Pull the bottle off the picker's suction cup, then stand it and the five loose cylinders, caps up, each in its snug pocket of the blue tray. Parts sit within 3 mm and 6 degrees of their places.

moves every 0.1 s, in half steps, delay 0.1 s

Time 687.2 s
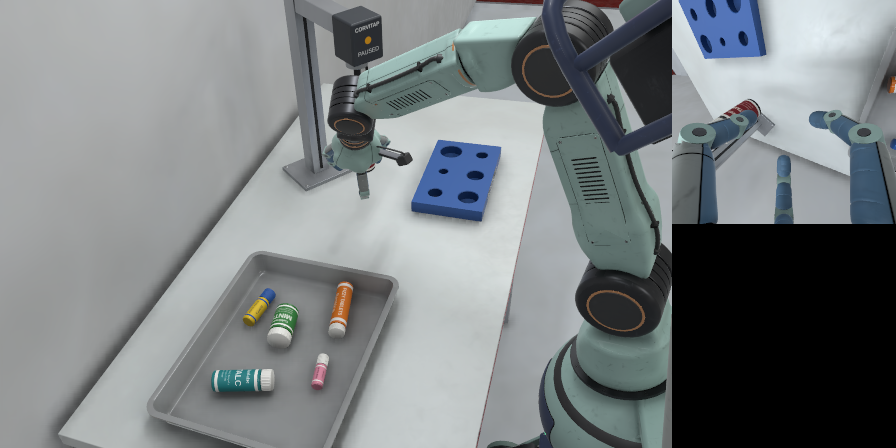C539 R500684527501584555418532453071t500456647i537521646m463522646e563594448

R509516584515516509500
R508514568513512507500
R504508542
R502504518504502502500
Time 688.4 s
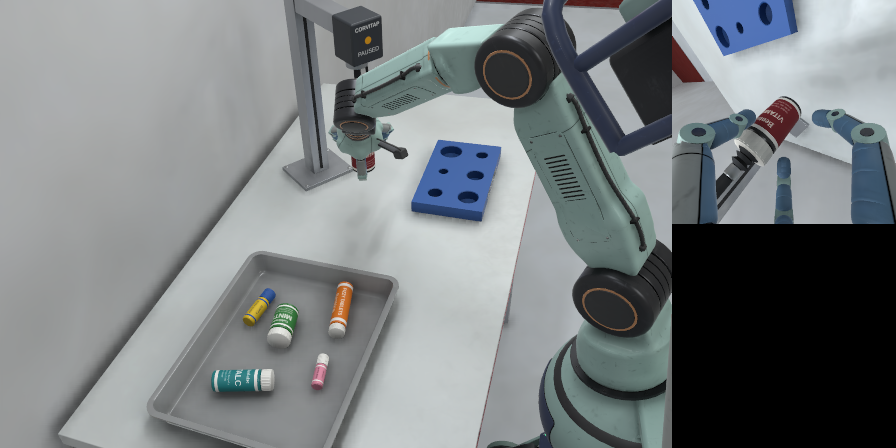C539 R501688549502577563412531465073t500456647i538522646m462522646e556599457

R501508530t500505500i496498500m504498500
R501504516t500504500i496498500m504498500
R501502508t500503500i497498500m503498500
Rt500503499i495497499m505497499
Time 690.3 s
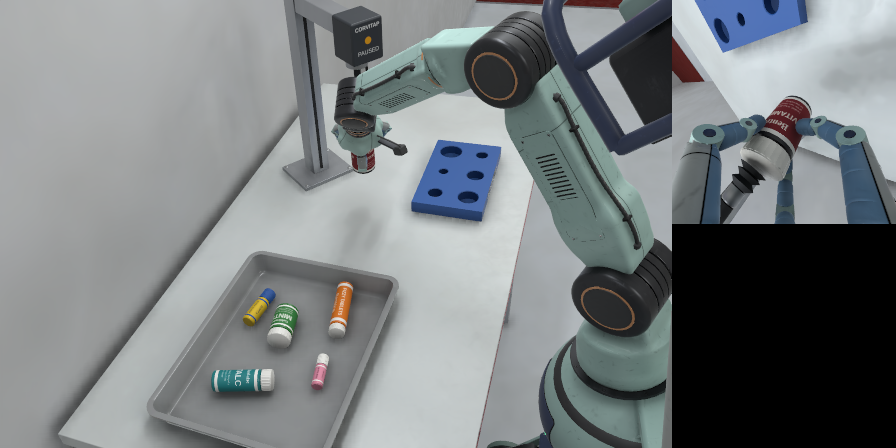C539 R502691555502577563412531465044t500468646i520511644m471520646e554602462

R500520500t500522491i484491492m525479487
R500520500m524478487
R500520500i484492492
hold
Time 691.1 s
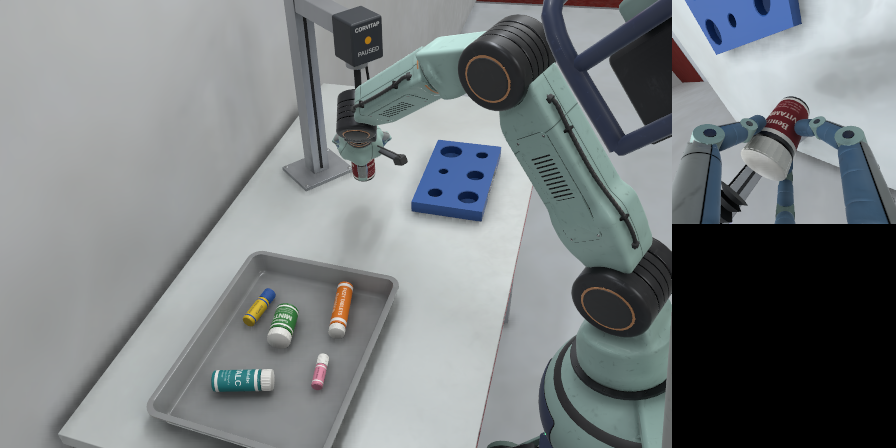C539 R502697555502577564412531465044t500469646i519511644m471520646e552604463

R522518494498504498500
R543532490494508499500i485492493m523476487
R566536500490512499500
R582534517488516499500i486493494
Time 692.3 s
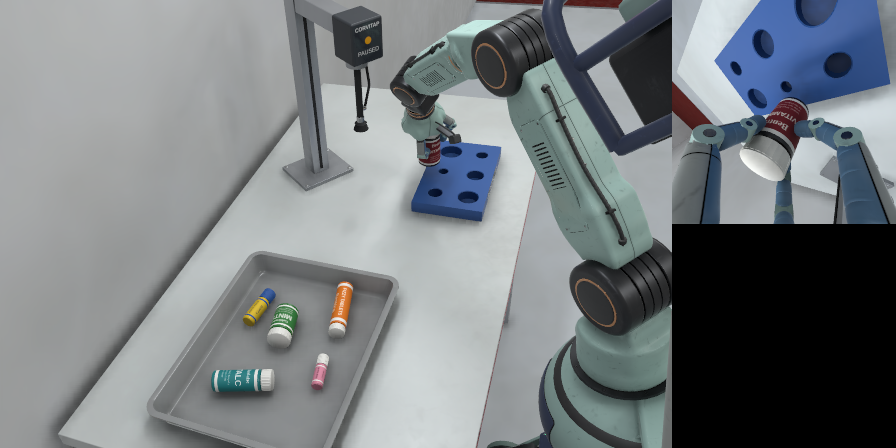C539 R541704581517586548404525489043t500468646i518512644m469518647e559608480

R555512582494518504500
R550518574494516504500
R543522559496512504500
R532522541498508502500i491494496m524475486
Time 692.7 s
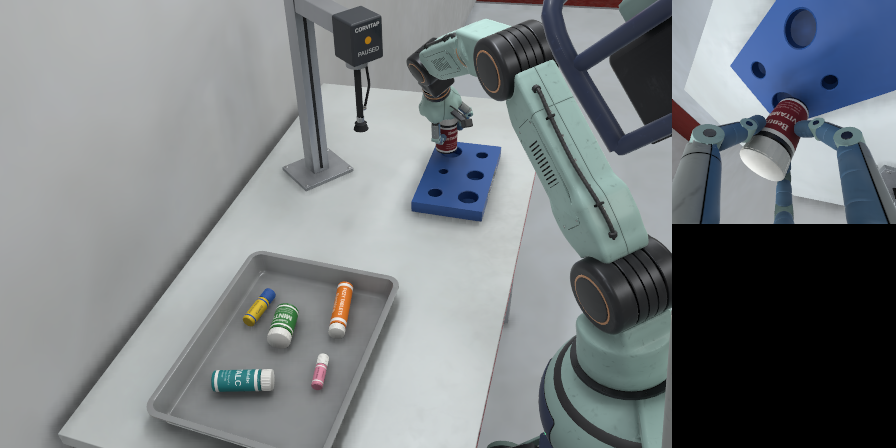C539 R552708597520589540402522500044t500468646i518512644m469518647e562618494

R514512521500504502500
R504502506500502500500
Rt499522491i492494497
hold
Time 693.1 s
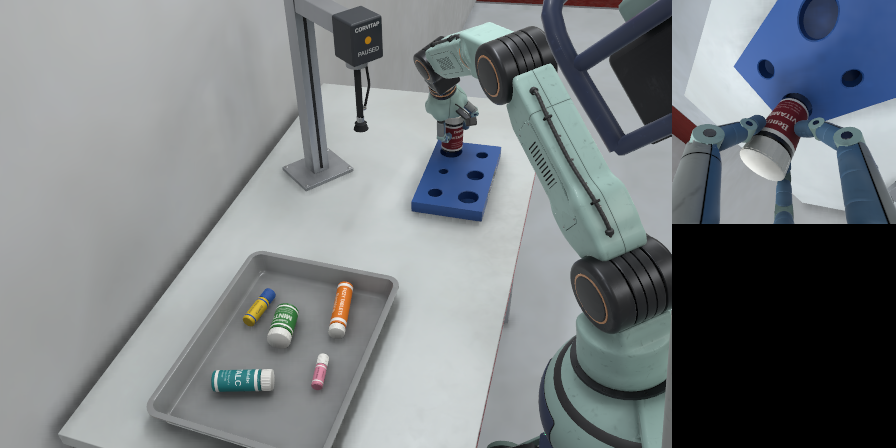C539 R556710601520590539402521502044t500468646i518512644m469518647e564623499

R498502500
R496506502t499522491i493495497m523475486
R496512502500500498500
R498512500
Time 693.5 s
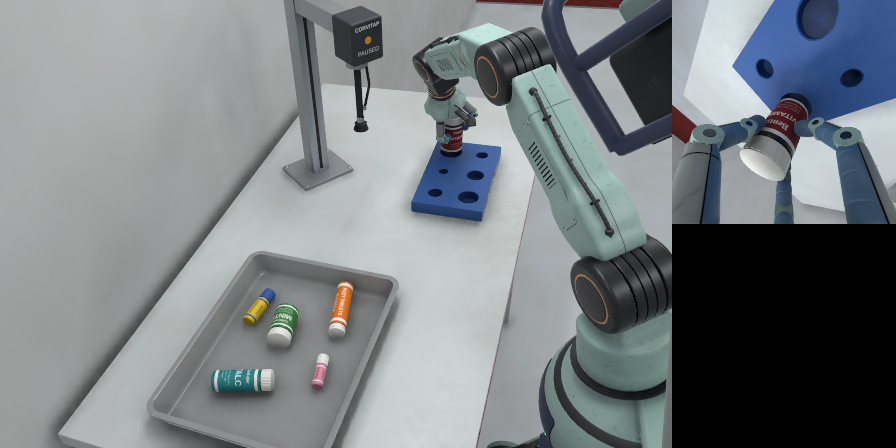C539 R555711602521590539402521502044t500468646i518511644m469518647e564624500

R498512500500500498500
R500512500t499522491i494495497m523474486
R500514500
R500514500
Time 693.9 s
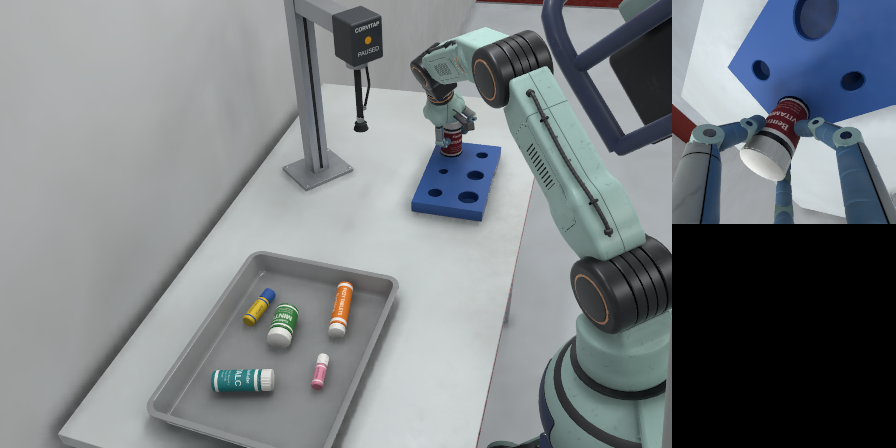C539 R555714602522590539403523502044t500468646i518511644m469518647e563625501

R500516500t499523491i495496498
R500518500
R500516500
R500508500
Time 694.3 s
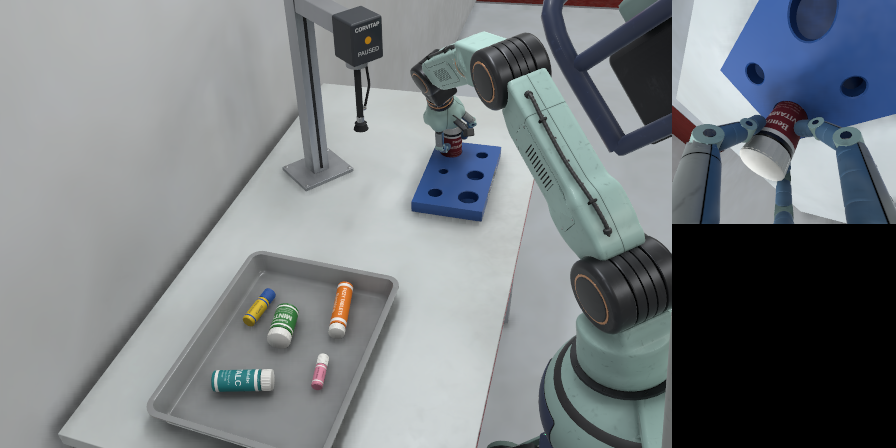C539 R555718602522590539403523502044t500468646i518511644m469518647e562627502

hold
hold
Rt499512496i498498499m514488495
Rt500500501i499500500m501500500
Rt500498500i502501500m498501500
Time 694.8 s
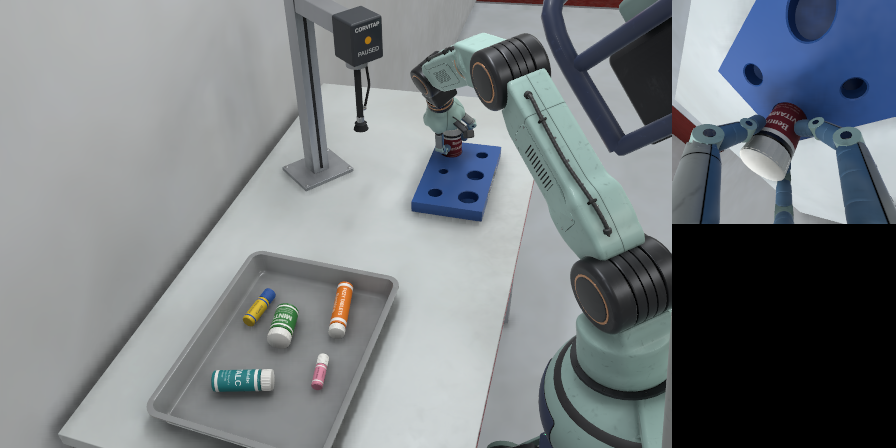C539 R555718602522590539403523502044t500468646i519511645m469519647e562627502

Rt500496500i503502500m496501500
Rt500492499i515508501m493503500
Rt500491500i515508502m493503500
Rt500496500m498501500
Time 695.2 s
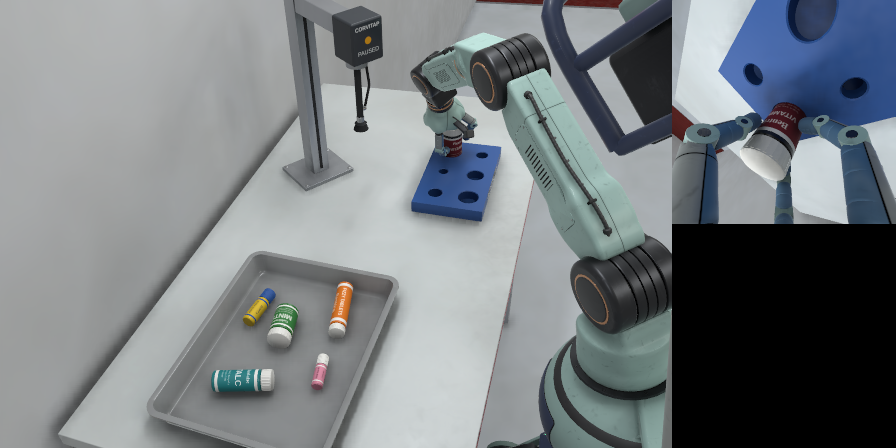C539 R555718602522590539403523502059t500461646i527516645m463521647e562627502

Rm502499499
Ri503501500m503499500
Ri502501500m502499500
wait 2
R498470494
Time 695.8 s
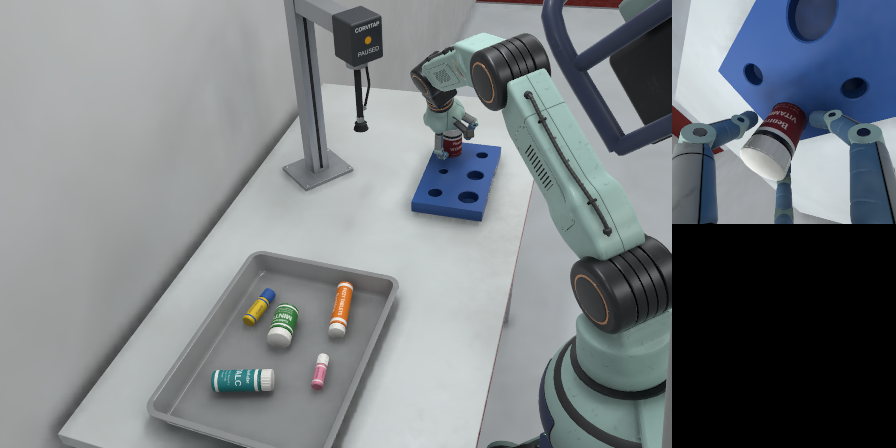C539 R555718602522590539403523502067t500458647i536520646m464521647e562627502

R491442483498500500500t500506500i495497500m505497500
R478444456492498505500t500512500i490494500m511494500
R466466429485496509500t500512500i490494500m511494500
R458482411479496512500t500511500i490494500m511494500
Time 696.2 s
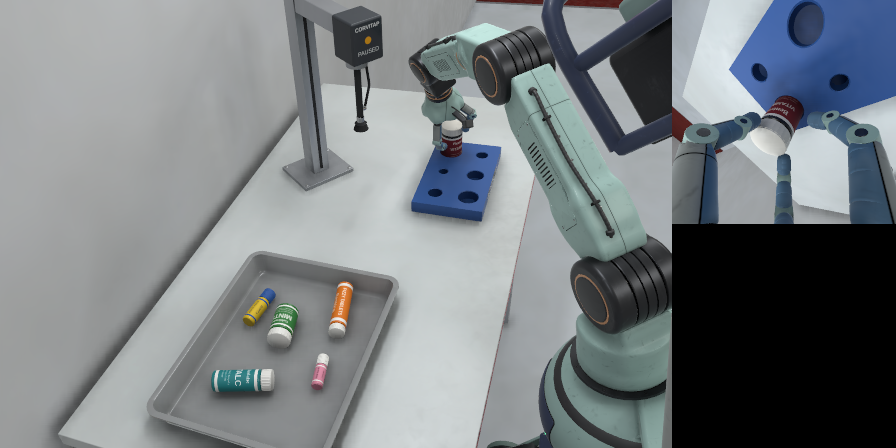C539 R552710597520591537402521501057t500464647i532518647m468518647e563621497

R456492405475496512500t500505499i493496498m507496498
R458496401475494512500t500504500i497498500m504498500
R458498401475494512500t500506498i493496497m508495497
R458500401475496512500t500514495i484491493m516490492
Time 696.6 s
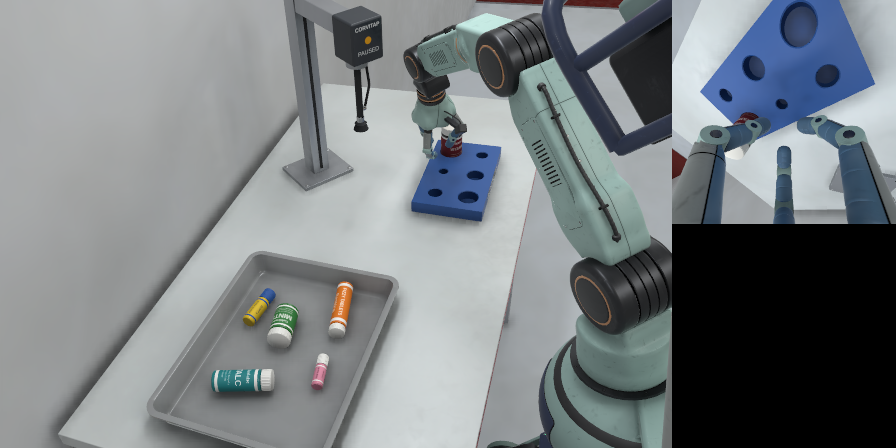C539 R543707576511597523401512495035t500474646i522513646m479513646e562613488

R458502401475496512500t500502499i497498499m503498499
R457504399473494510500t500495502i505503503m494504503
R456504401473494510500m490506505
R454506404473496510500t500496502
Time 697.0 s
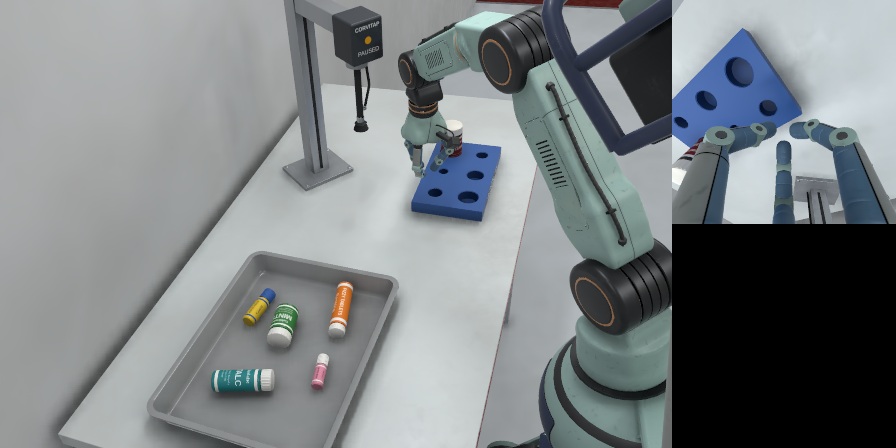C539 R532708552501600503401502489026t500478645i518510645m483510645e561606478

R454506404473494510500
R454508404473494510500
R452510404473494510500
R450510404473494510500
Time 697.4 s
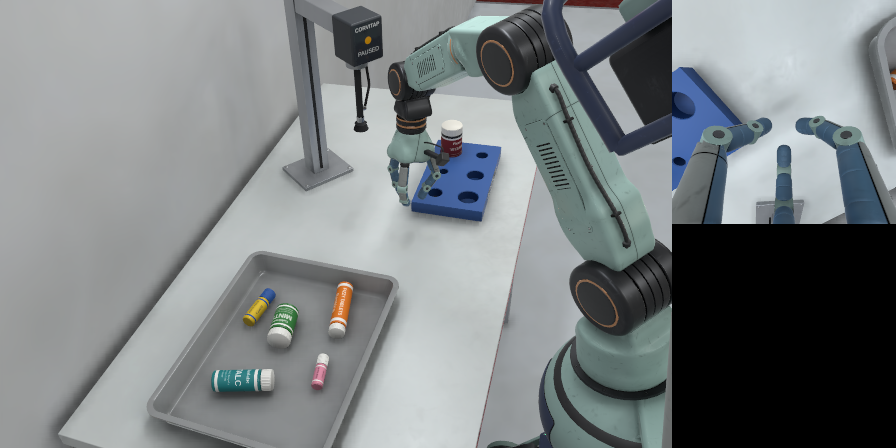C539 R524709533495599487401493486032t500476647i521512646m479512646e560605474

R448510406473494508500
R446512406473494508500
R446514406475494508500
R446514406475494508500
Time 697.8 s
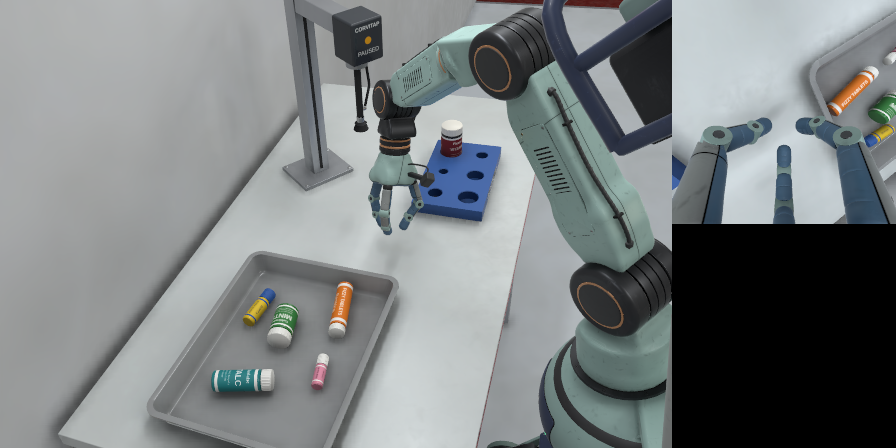C539 R511711509490593466403483483032t500476647i521512646m479512647e555605470

R446514408473492508500
R446514408472492506500
R444516406474494506500
R444516404475494508500
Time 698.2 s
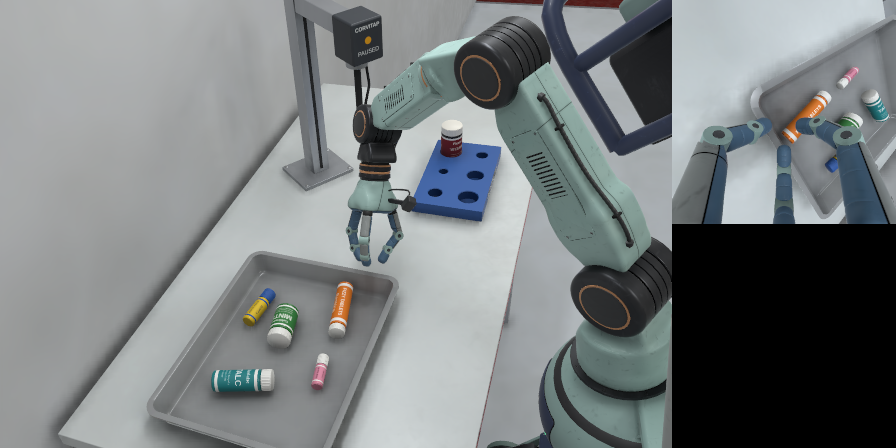C539 R500714491488586451405476482032t500476647i521512646m479512647e551607469

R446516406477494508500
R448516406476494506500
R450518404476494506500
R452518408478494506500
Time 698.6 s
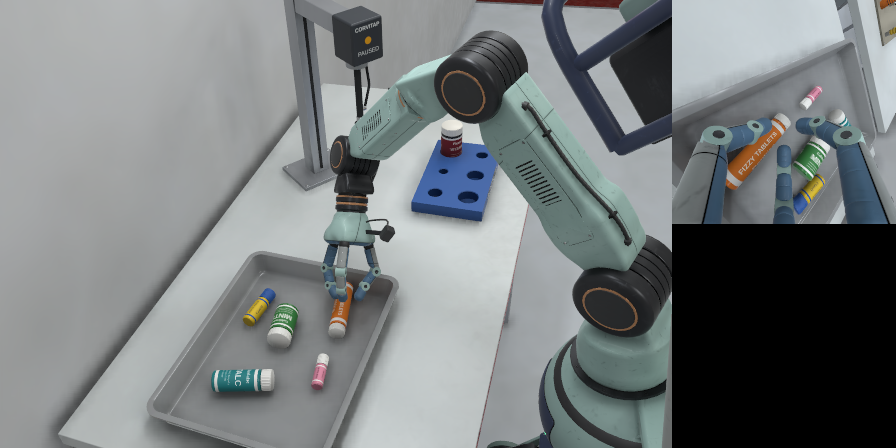C539 R489717470487576436407469482032t500476647i521512646m479512647e543611467

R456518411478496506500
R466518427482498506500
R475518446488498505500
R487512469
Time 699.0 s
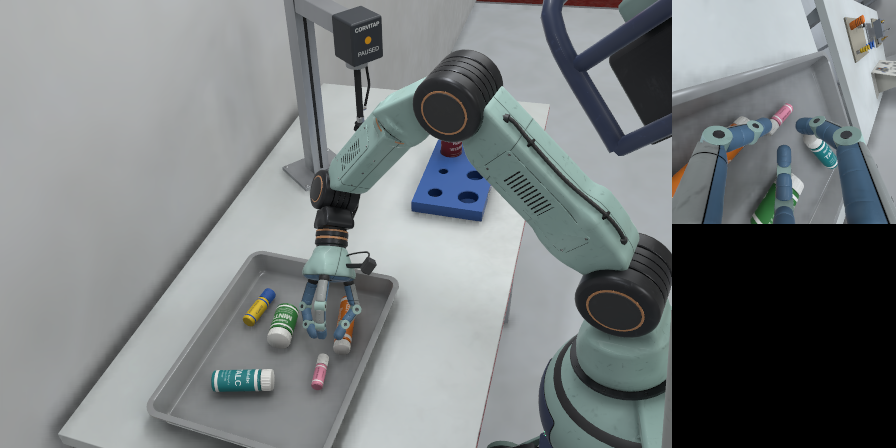C539 R479720451487565425409463483032t500476647i521512646m479512647e536616465

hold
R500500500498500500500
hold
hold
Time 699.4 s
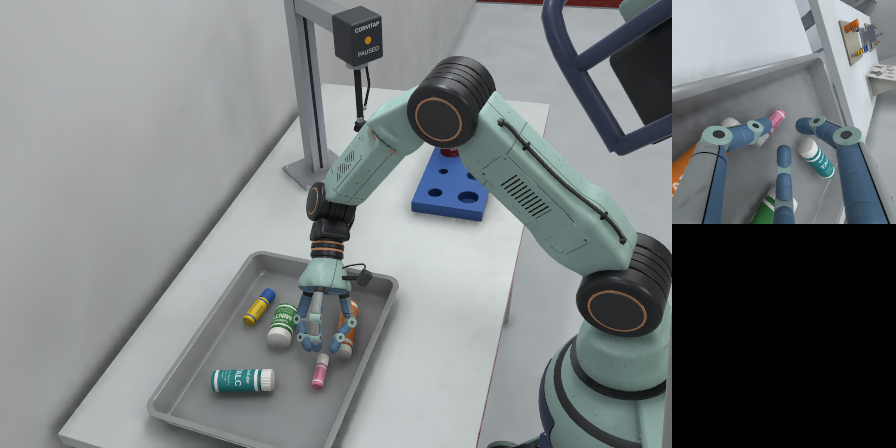C539 R478721447487563423409461483032t500476647i521512646m479512647e534618464

R500514496
R499528494502500500500
R500534496
R500534498t500501500m501500500
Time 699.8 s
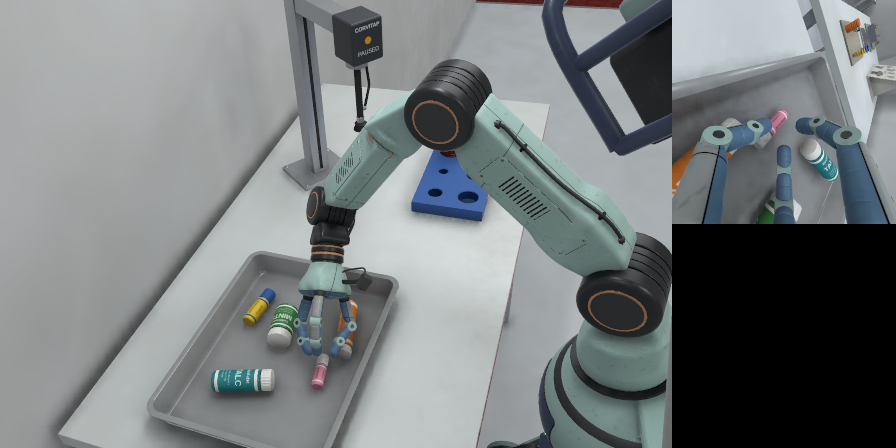C539 R478725447487563424409461483032t500476647i521512646m479512647e532620465

R500532500t500502499i495497498m505497498
R502534498t500500501i491495496m509494496
R502532498t500498502i488493495m512493495
R500532496t500492504i494497498m506496498
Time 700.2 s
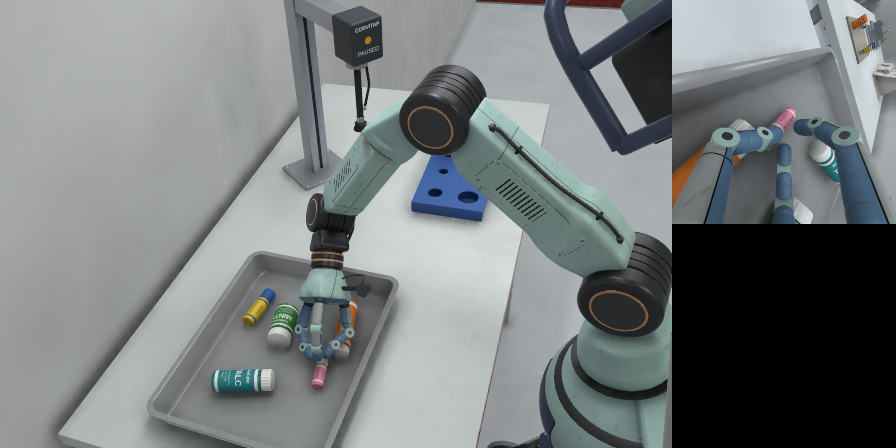C539 R478728447488564424409463483015t500492640i517510645m483510645e531621465

Rt500491505i494496498m507496498
Rt500491506i494497499m506497499
Rt500489507i497498500m502499500
Rt500486508i502501502m498501502
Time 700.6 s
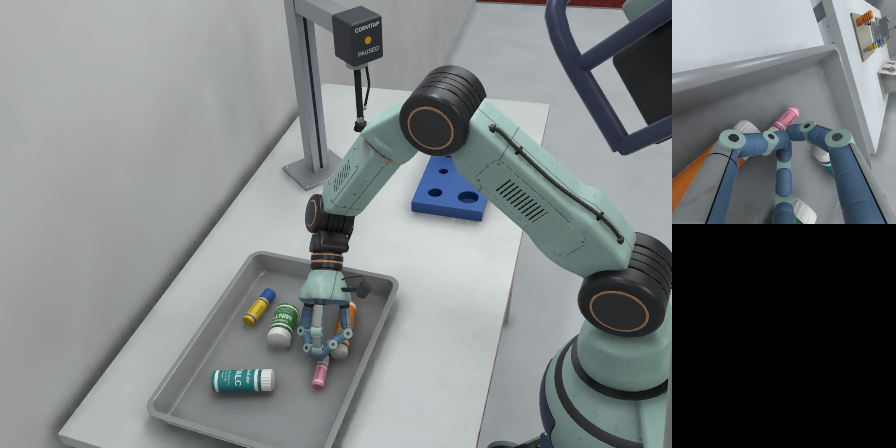C539 R478728447489566425408464482000t500498637i510506642m491506643e531621465

Rt500487508
Ri501500501m499500501
Rt500491506i496497498m504497498
Rt500494504i491494495m509494495
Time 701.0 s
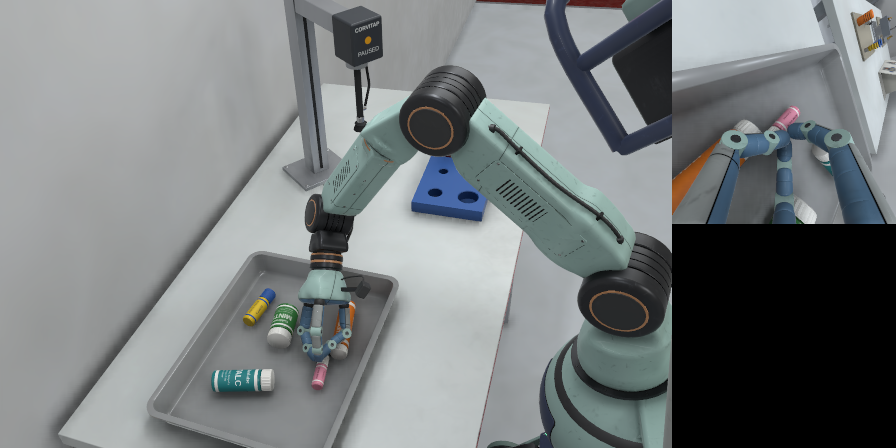C539 R478728448489566426408465482002t500499639i511507645m489507645e531621465

Rt500494504i491494495m509494495
Rt500488507i499499500m501498500
Ri500499501m500499501
hold
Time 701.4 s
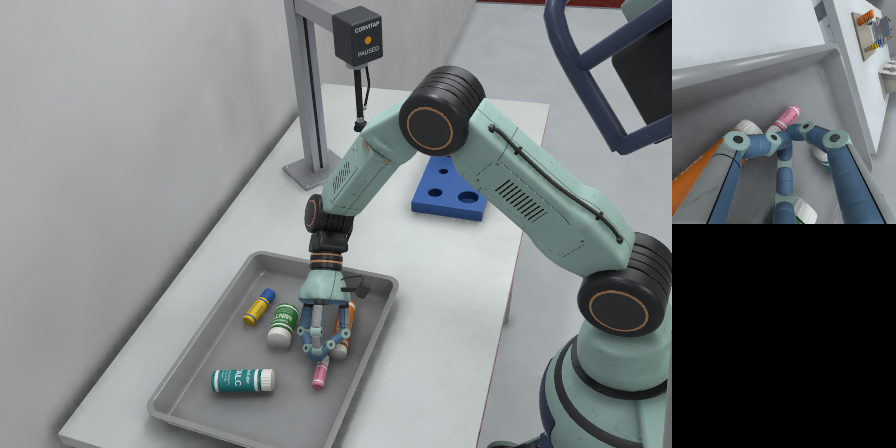C539 R478729448489566426408464482000t500501638i510506644m491506644e531621465

R501524492i498499500
Rt500489507i497498499m502498499
Rt500486507i501500501m499500501
Rt500483509
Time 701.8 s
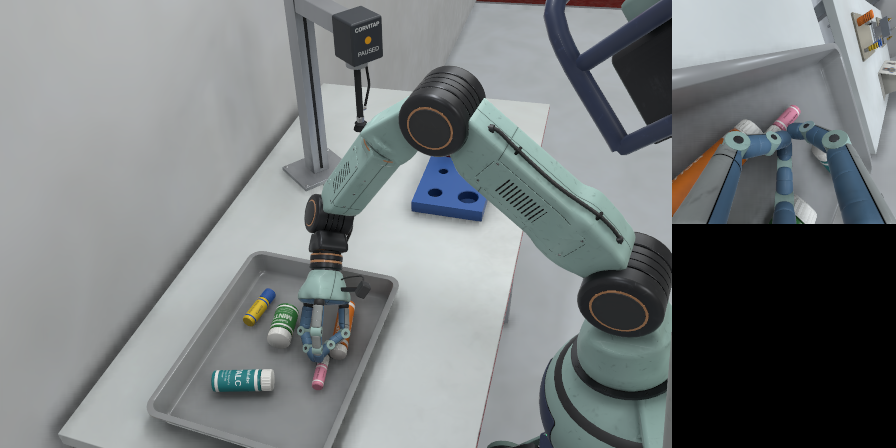C539 R477729448489566426408464482001t500500639i510506646m490507646e530621465

Rt500479510
R501518492t500477510
R501512492t500474511
R501500492t500473510
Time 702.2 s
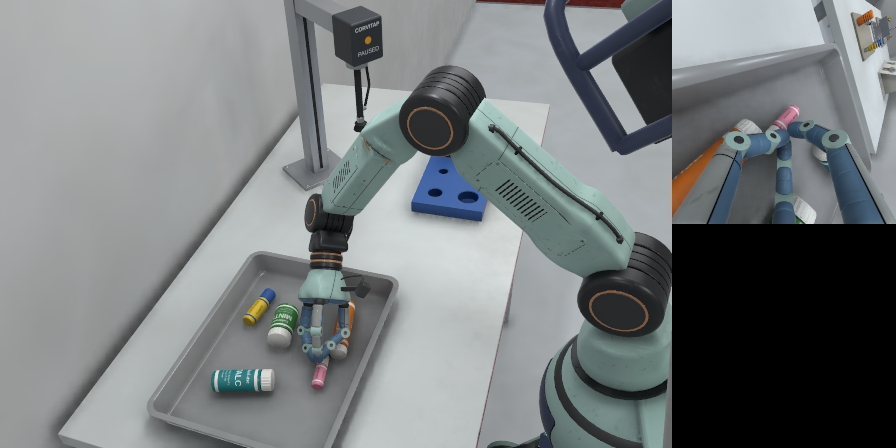C539 R477728448489566426408464482004t500497642i512507647m488507647e531621465

R503484494t500475508
R502468496t500480506
R500458498t500497501
R500468500t500513497
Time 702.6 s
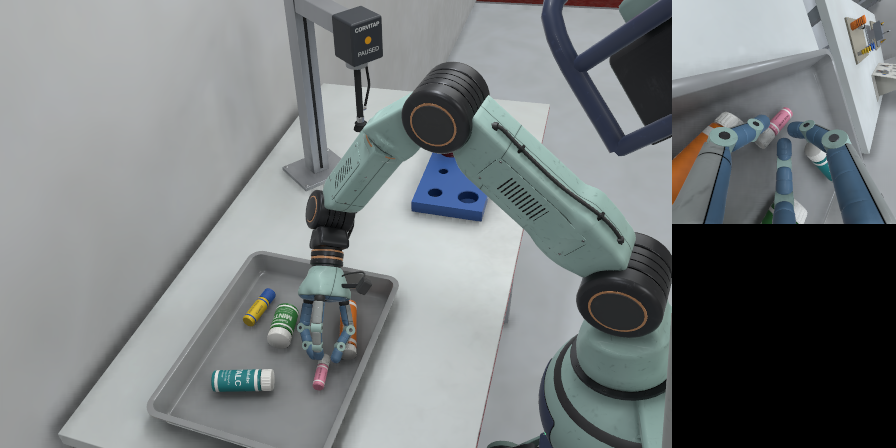C539 R478724447488564424409462483022t500470652i512507647m489507647e533619464

Rt500516495
Rt500512496
hold
R500498500t500496499i505503500m495503500
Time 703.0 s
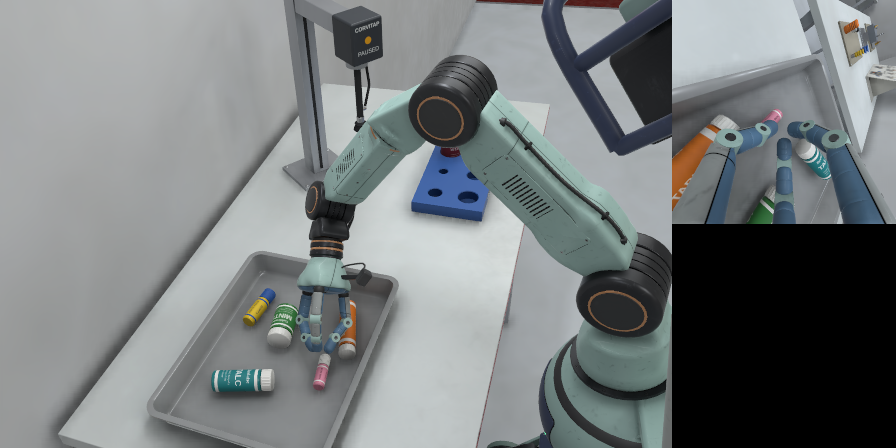C539 R478720447487564424409462483012t500485648i512507647m489507647e534617463

R500486500t500490499i510506500m490505500
R500476500i509505500
R500482500
R500492500
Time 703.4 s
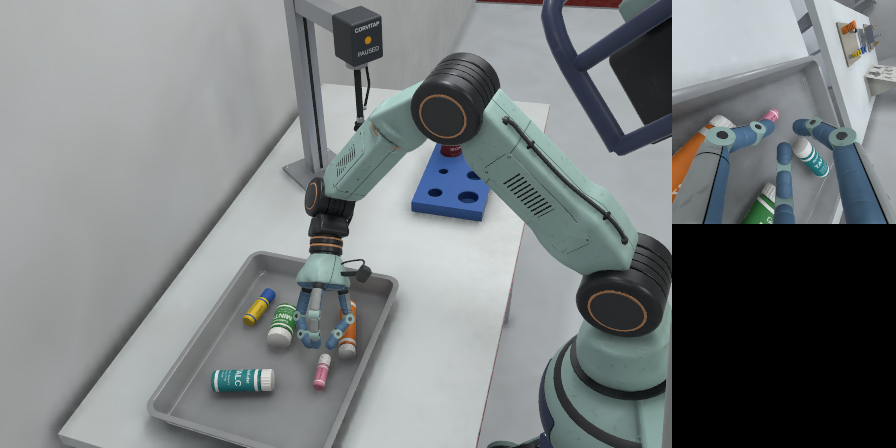C539 R478717447487564424409462483028t500477646i519511646m481511647e536615463

hold
hold
R486496521500504500500t500496500i503502500m497502500
R470492547502508500500
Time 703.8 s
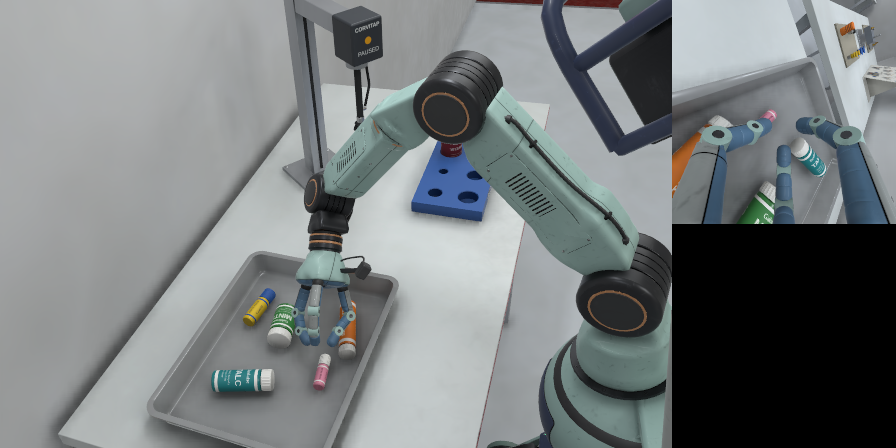C539 R478716447487564424409461483033t500476646i521512647m479512647e536615462

R459492564502512500500
R452490572504514500500
R448488579504514500500
R446488579504516500500
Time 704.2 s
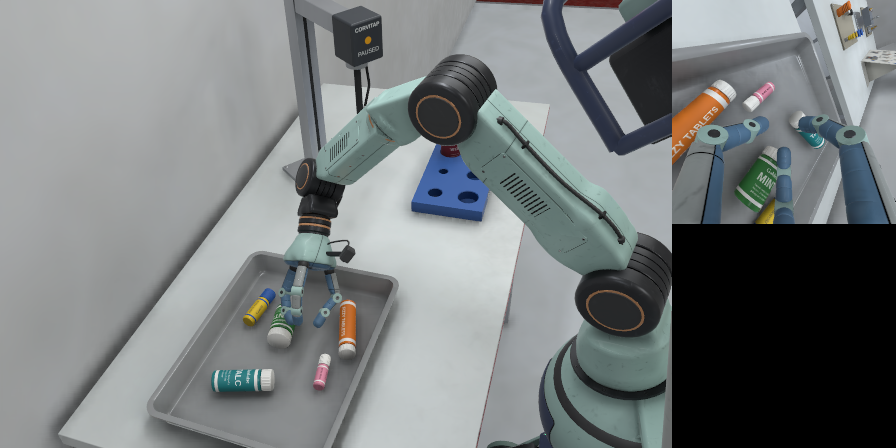C539 R468714462481565427408462491040t500472646i524514647m476514647e534620469

R446494579504516500500
R446502579506516499500
R448516573506516499500
R451526562504516500500
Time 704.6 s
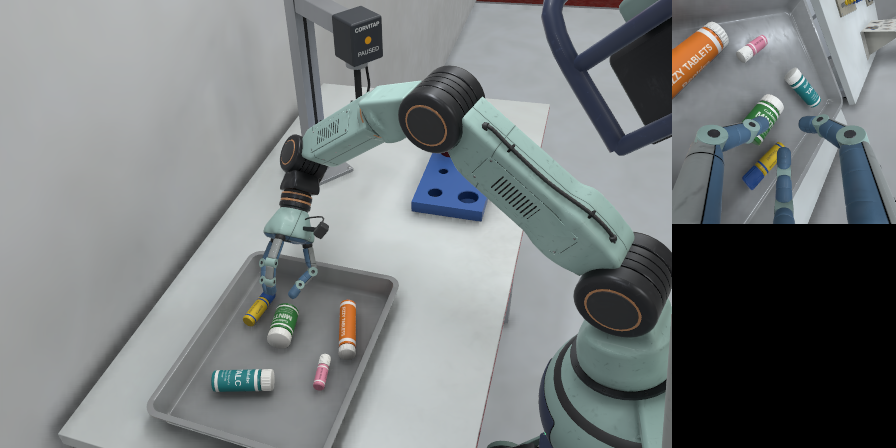C539 R456713479473568432407463500040t500472646i524514647m476514647e530629476

R464532547502514500500
R476532530502510500500
R487520513502506500500
hold
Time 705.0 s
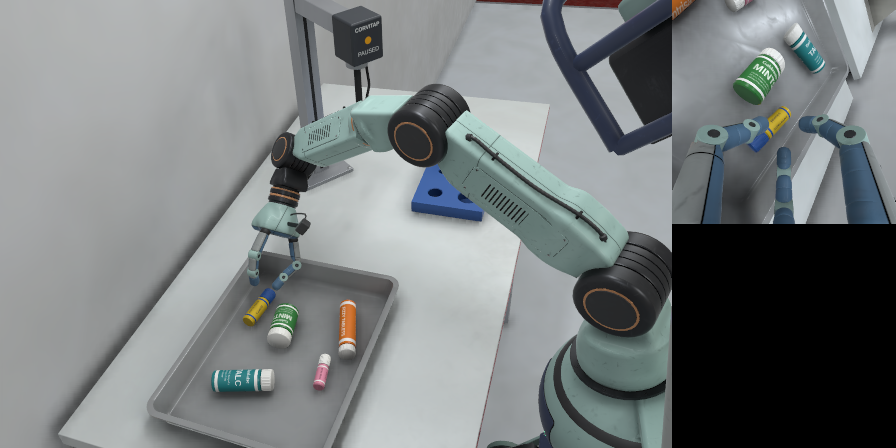C539 R449719488469569435407464506040t500472646i524514647m476514647e528636480

hold
hold
R500514498
R499530494
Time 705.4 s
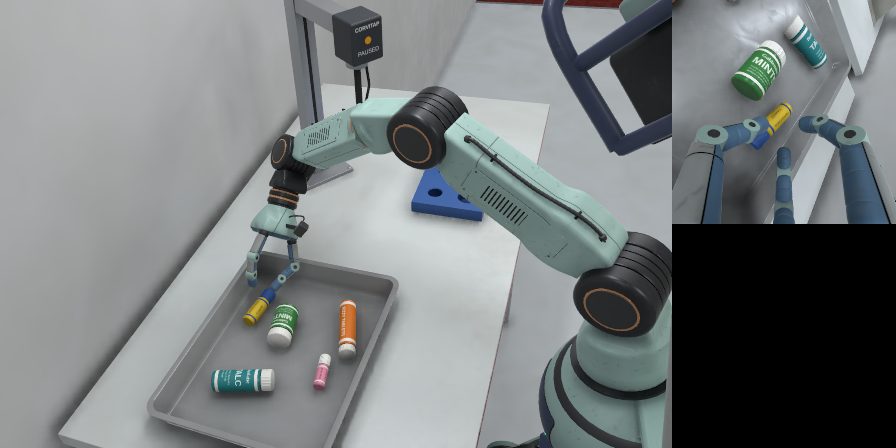C539 R448720488468570436407464507040t500472646i524514647m476514647e527637480

R500538496
R500536498m501500500
R500532500t500503499i495497498m506497498
R502524500t500504500i496498500m504498500
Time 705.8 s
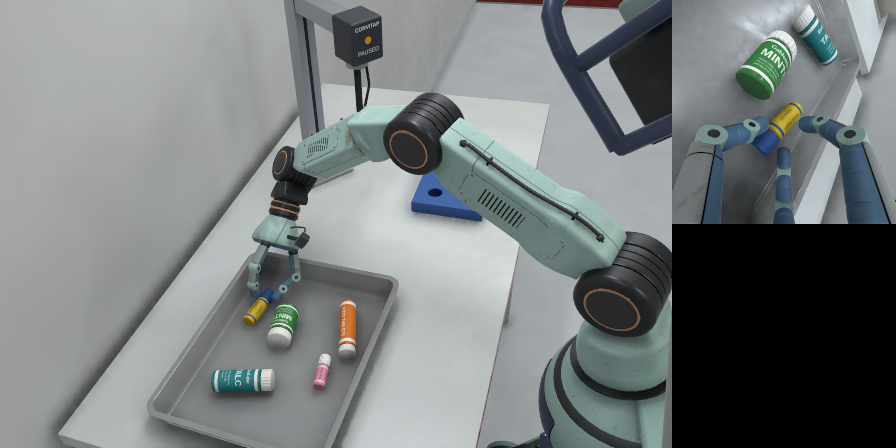C539 R448728488468570436407464507039t500472646i524514647m476514647e526641481

R500514500
R500508500t500500501m501499500
Rt500505498i492496497m508495496
Rt500502500i496498499m504498499
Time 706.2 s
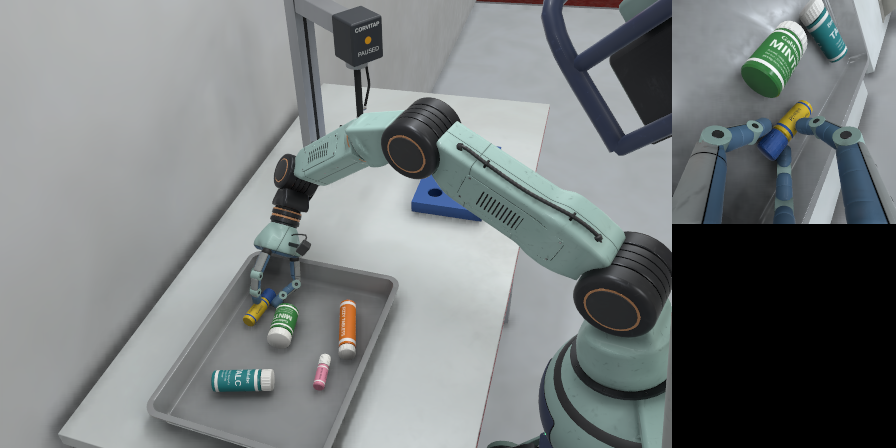C539 R448730488468569436407464507032t500476646i520512646m480512647e525642481

Rt500506498i493496497m507496497
Rt500509497i490494496m510494496
Ri490494495m510493495
hold
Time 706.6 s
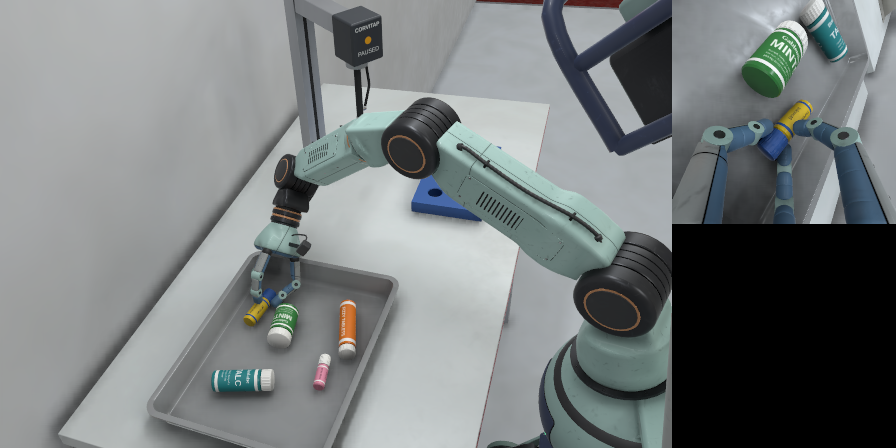C539 R448730488468569436407464507026t500478646i517510645m483511645e525642481

Ri490494495m510493495
Rt500510496i489494495m512492494
Rt500511495i488493494m514491492
R500498500t500512495i487493494m515490492
R500494500
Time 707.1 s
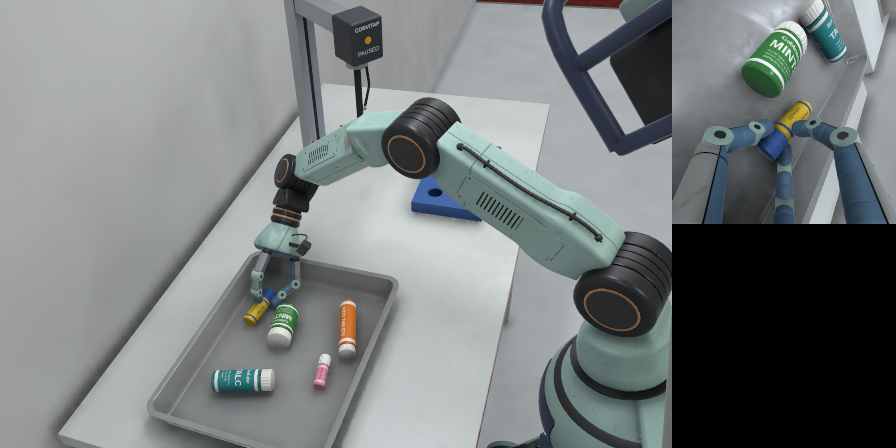C539 R448730488468569435407464508024t500478646i516509645m483510645e525642481

R500484500m514490492
R500472500
R500462500t500507497i495498498m509492495
R500454500i500501500m508490495
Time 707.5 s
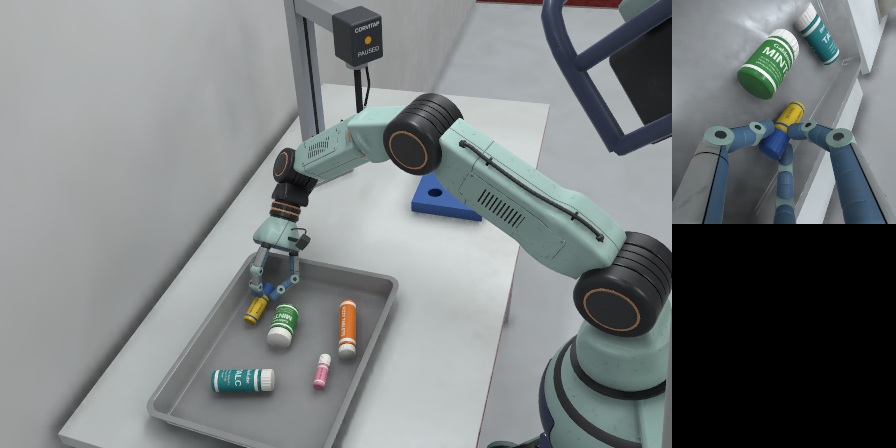C539 R448725488468569436407464507020t500479646i511506643m484511645e526639480

R500460500
R500478500m508489495
hold
hold
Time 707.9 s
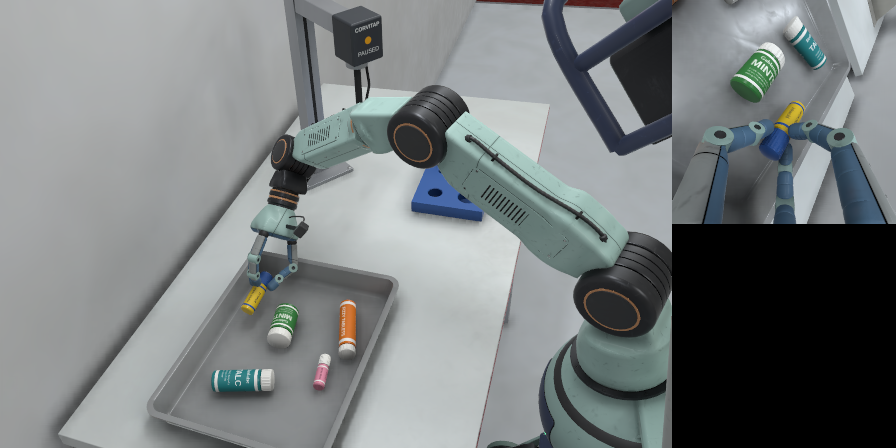C539 R448719488468570436407464507021t500478646i512507643m484511645e528636479

Rt500509496i498500500m508488494
R513494509504502498500m508487494
R534480525508508497500t500510496m509487493
R558468539512514495500
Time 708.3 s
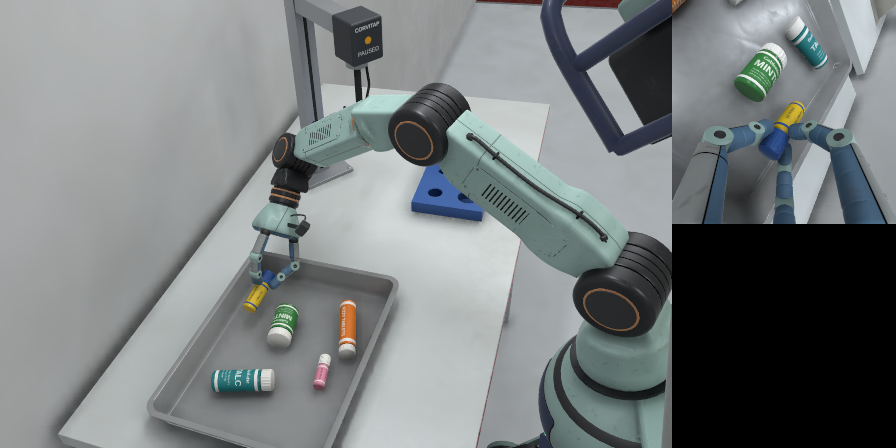C539 R450718489468571437407465508020t500478646i511507643m484510645e528635479

R576464548515518493500t500511495i498499499m510487492
R585466553517518489500t500512494i497498498m511485491
R591468553517516487500t500513494i496498498m512485491
R591474553519514486500i497499499
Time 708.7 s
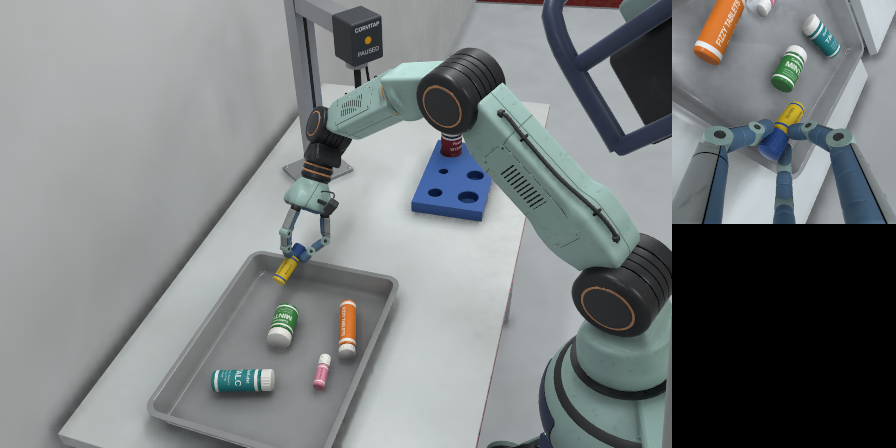C539 R467711500465579450406469517020t500478645i511507643m484510645e539621477

R593476552519514486500m512485491
R593480554519514484500
R593484554519514482500
R593486556519512482500i498499499m512484490
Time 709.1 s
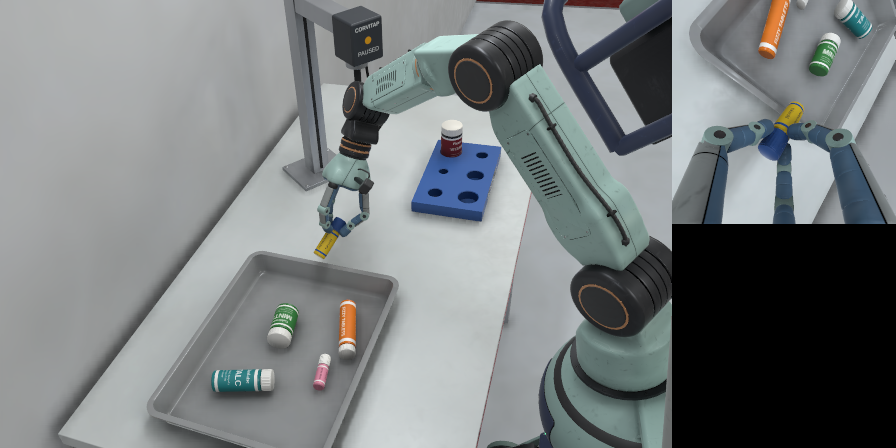C539 R487707512468588466406475524020t500478645i511507643m484510645e550610474

R589488559517512483500
R588490563516512481500t499513494i499500500
R586492565518512478500
R582492569518512478500
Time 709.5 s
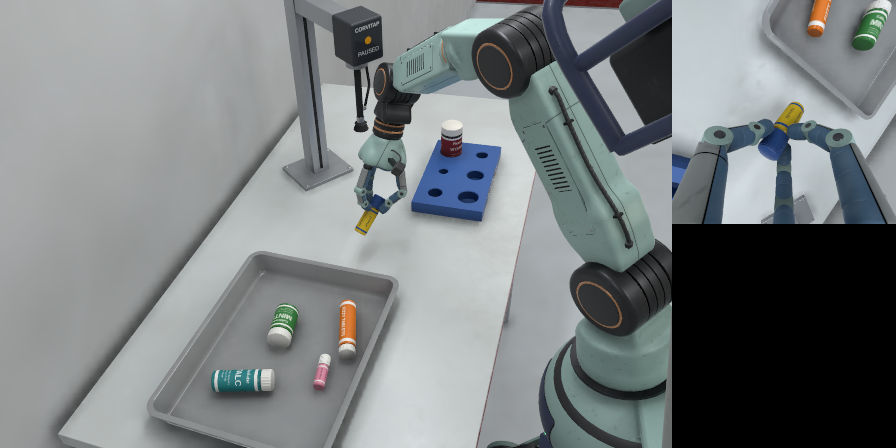C539 R510704527479596482406485531020t500478645i511507643m484509645e559604472

R580494571516512479500
R579496576516512477500
R577498578516510477500t499513494i500500501m511484491
R573500580516510477500
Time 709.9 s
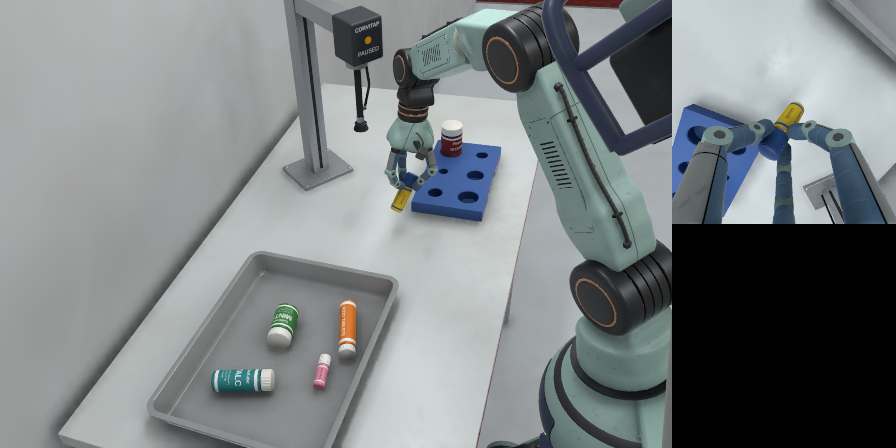C539 R527703543493600494408496538020t500478645i511507644m484509645e562604475

R573502582516512477500
R571502584516512477500
R568504587516510475500
R566506589516510475500
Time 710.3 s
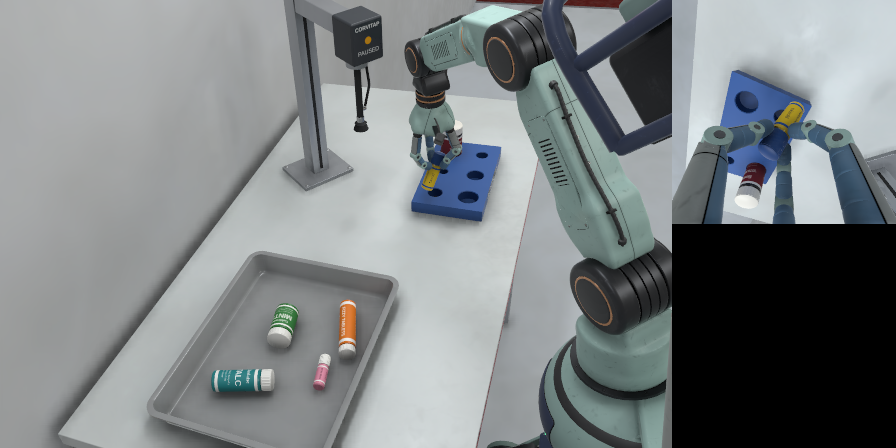C539 R541703559507600504411505545020t500478645i512507644m484509645e563607481

R566508587516510475500
R566510587516510475500
R566512587518512474500
R564514587518512474500
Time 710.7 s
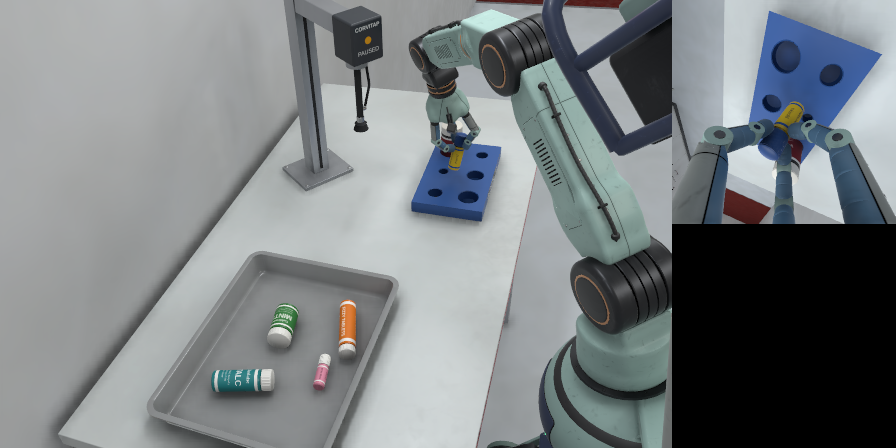C539 R558705580528595514418517554020t500478645i512507644m484509645e564617493

R559518583518510474500t499513494i501499500
R550520572514508477500
R541522557512508481500
R525518538509506487500
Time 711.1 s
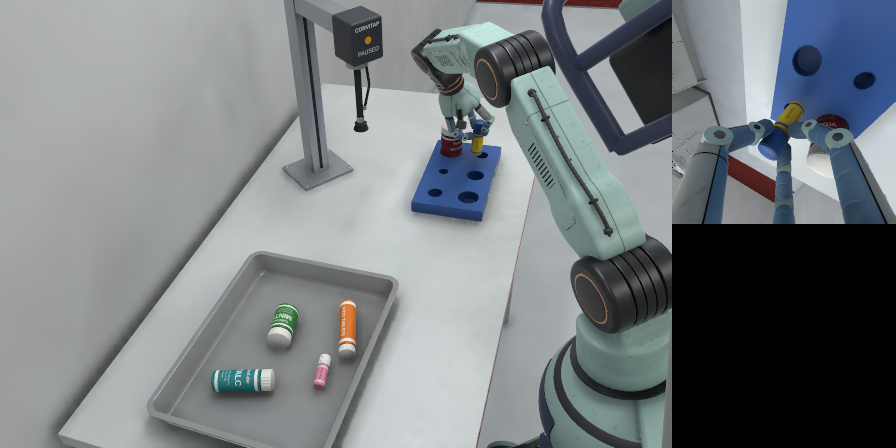C539 R569708594543588520424523561021t500478645i513507644m484509645e564625502

R509510517505502494500
hold
hold
R500500500
